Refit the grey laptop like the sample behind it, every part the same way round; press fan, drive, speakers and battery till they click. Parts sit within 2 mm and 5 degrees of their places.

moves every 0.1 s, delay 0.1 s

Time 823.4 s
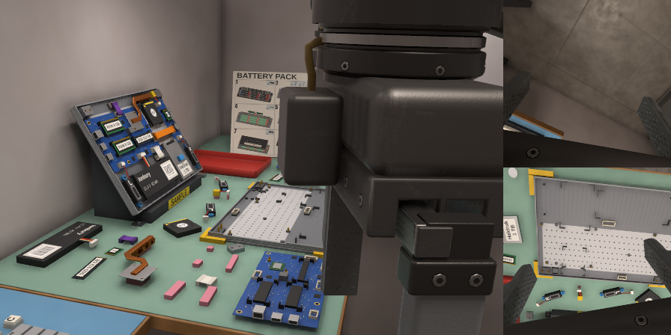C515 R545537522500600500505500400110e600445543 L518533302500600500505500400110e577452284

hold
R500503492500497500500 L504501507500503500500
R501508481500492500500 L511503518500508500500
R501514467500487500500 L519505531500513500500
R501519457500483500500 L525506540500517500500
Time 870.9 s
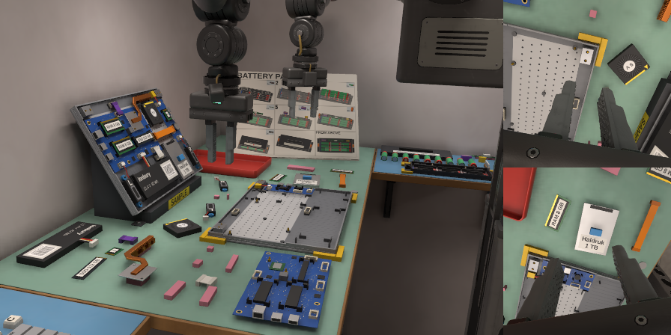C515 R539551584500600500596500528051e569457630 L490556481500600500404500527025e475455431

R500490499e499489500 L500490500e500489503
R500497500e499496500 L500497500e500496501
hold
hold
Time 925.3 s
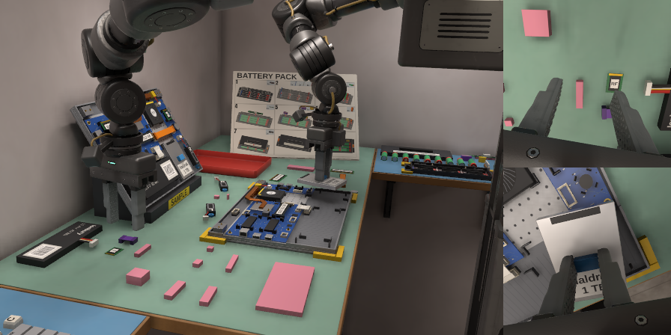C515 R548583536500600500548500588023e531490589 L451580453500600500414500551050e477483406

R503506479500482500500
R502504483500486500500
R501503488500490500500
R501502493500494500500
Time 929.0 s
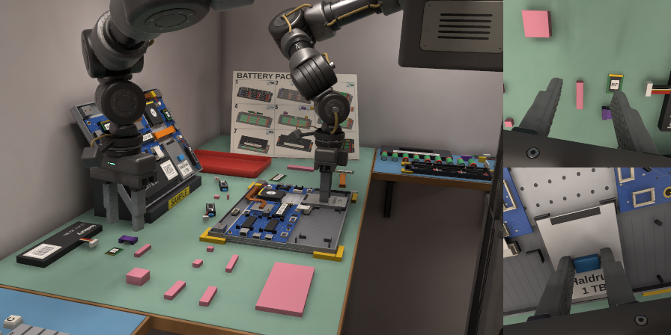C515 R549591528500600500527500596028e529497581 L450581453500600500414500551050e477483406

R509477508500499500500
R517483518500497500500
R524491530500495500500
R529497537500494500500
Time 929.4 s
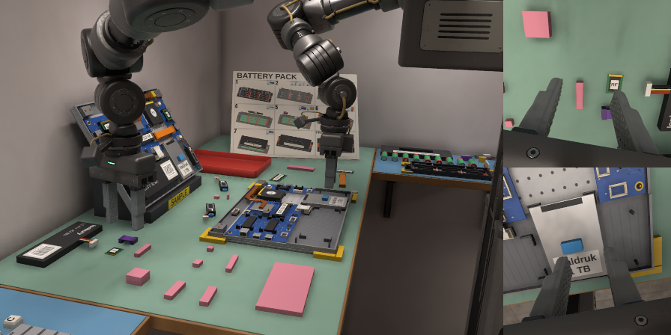C515 R554583534500600500524500597034e530492586 L451580452500600500414500551050e477483406

R533500541500494500500
R533501540500494500500e534504545
R532505537500494500500e541505548
R528509533500495500500
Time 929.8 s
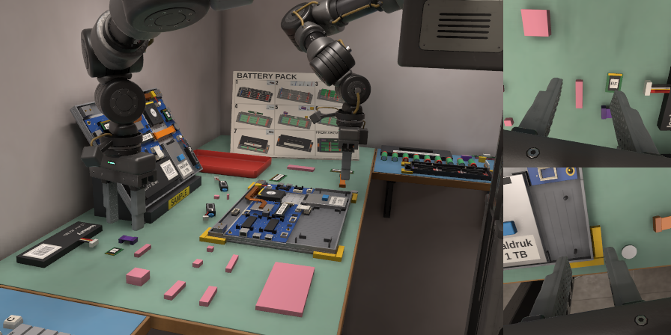C515 R567584550500600500516500599034e543494604 L451580453500600500414500551050e477483406

R521509525500497500500
R513507517500498500500e534508524
R506504508e519505511
Re508503504
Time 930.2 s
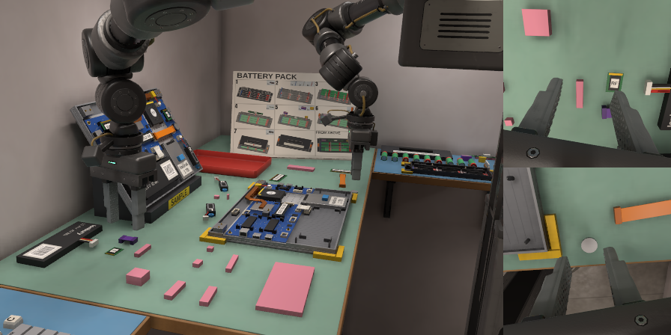C515 R573587558500600500512500599034e557497615 L451580453500600499414500551050e477483406

hold
hold
hold
R501510500
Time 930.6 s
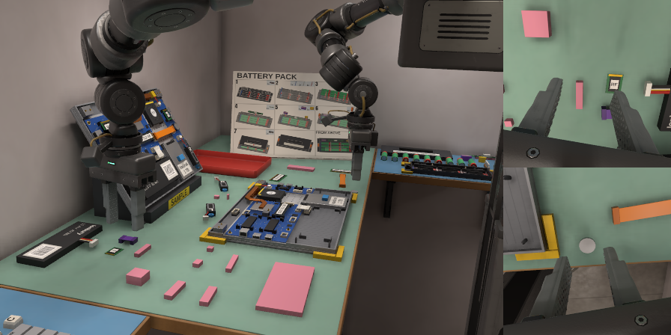C515 R573587558500600500512500599034e557497615 L451580452500600500414500551050e477483406

R501520500
R500523500
R500519500
R500513500
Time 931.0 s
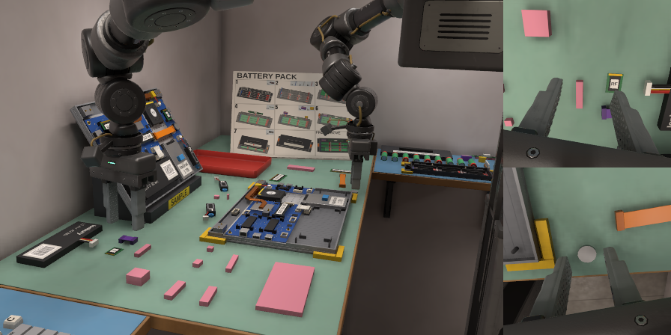C515 R573595558500600500512500599034e562503616 L451580453500600500414500551050e477483406

R500508499
R500503499500500500500
R500501500
hold
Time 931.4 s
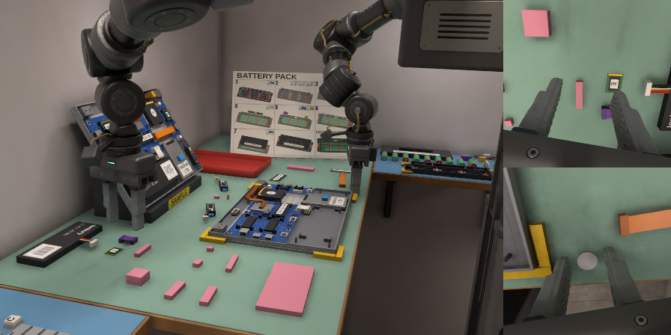C515 R573597558500600500512500599034e564504617 L451580452500600500414500551050e477483406

R500500500500500500481
hold
hold
hold
R500499500
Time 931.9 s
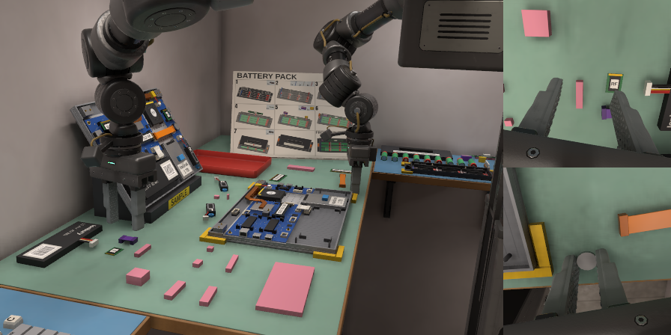C515 R573597558500600500512500599019e564504616 L451580453500600500414500551050e477483406

R500495500
R500489500500500500496
R500481500
R498475499
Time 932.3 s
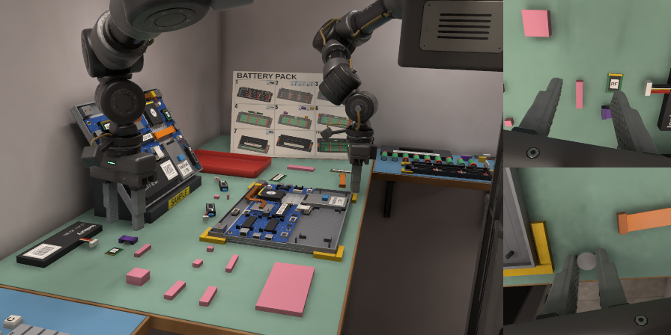C515 R573594558500600500512500599019e562502616 L451580453500600500414500551050e477483406

R488475498501501500500
R476479496501503499500
R462487493500504499500
R454495491500505500500
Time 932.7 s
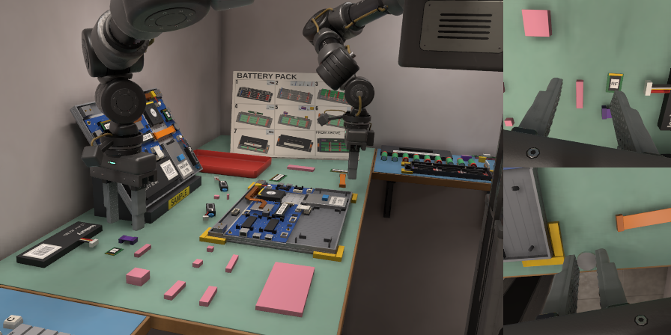C515 R567585556500600500515500599019e551494613 L451580453500600500414500551050e477483406

R449499491500506500500e479485487
R449501491500507501500e480487487
R452505492500506501500e484493487
R457509492500505501500e487499488
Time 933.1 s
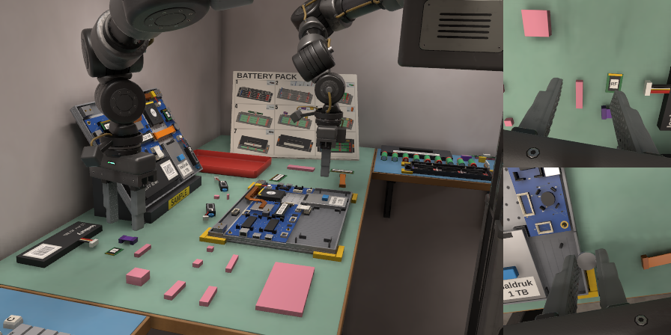C515 R547585553500600500523500597019e544489607 L451580453500600500414500551050e477483406

R468508494500504500500e491502490
R479506496e494501494
R491503499e498500498
hold
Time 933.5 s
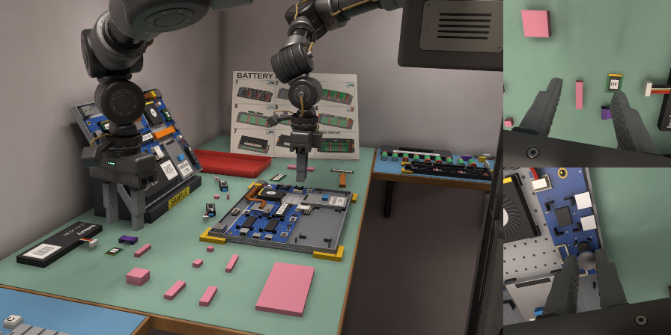C515 R536588550500600500527500596019e541489604 L450581452500600500414500551050e477483406

hold
hold
hold
R500504500
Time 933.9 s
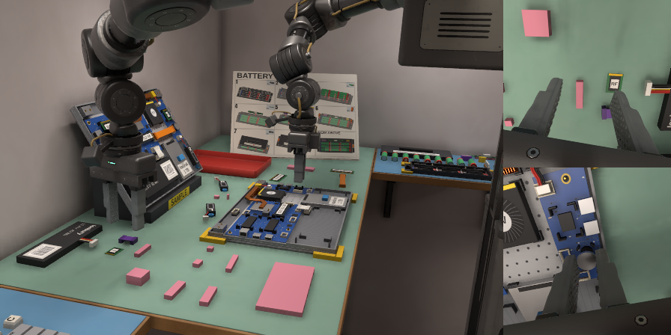C515 R536588550500600500527500596019e541489604 L451580453500600500414500551050e477483406

R501508499500501500500
R501509499
R501507499
R501505500
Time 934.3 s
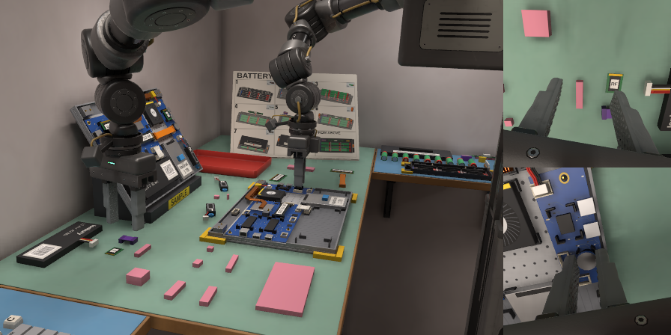C515 R536591550500600500528500596019e542492603 L451580453500600500414500551050e477483406

R500504500
hold
hold
R500501500500500501510
R500501500500500500506
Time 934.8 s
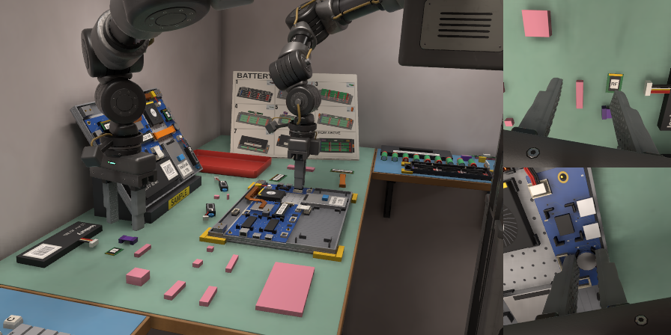C515 R536592550500600500528500596019e542492604 L451580452500600500414500551050e477483406

R500501500500500500500
hold
hold
R500496500
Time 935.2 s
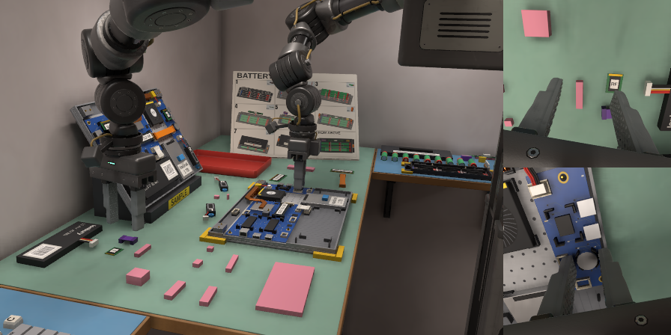C515 R536592550500600500528500596025e542493603 L451581453500600500414500551050e477483406

R500492500
hold
hold
hold
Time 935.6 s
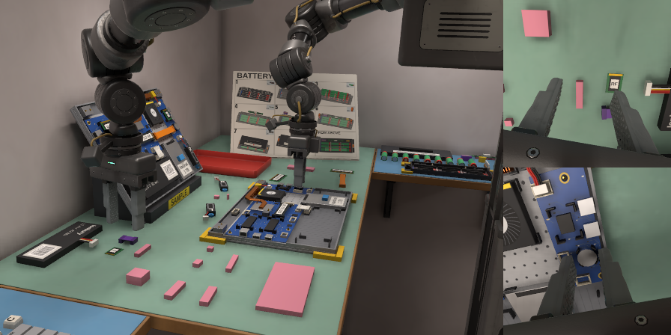C515 R536590550500600500528500596025e542491604 L451580452500600500414500551050e477483406

R501500500500500500482
hold
hold
R500500500
hold
